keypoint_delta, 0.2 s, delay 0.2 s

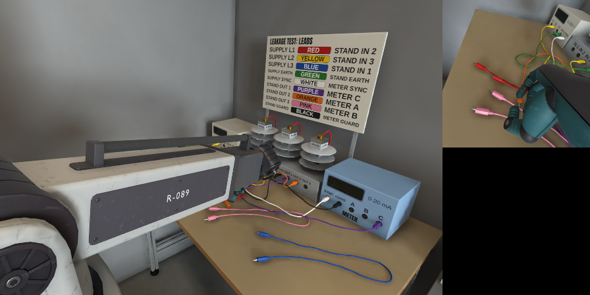R 25 481 712, -36 93 -12, -16 7 99, 3, tips 17 32 104, 19 64 104, 6 37 86, -8 32 78, -18 32 70. Base. Camera 557, 0 38 92, 100 -1 0

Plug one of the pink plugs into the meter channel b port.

R472526492503500499502499490t500500500i500500500m500500499r500500500l500500500
